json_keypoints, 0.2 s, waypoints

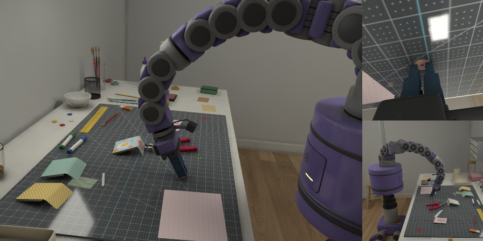R 481 -142 24, -44 0 -90, 1 -100 0, 9. Base. Camera 436 741 524, 6 -93 -35, -99 -9 7
{"arm": {"points": [533.4, -142.2, 131.2, 480.4, -127.7, 23.6, 480.8, -157.1, 23.4]}, "base": [0.0, 0.0, 0.000]}

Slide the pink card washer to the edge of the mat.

{"arm": {"points": [528.5, -141.6, 127.6, 474.9, -127.0, 20.2, 475.3, -156.7, 20.0]}, "base": [0.0, 0.1, 0.000]}
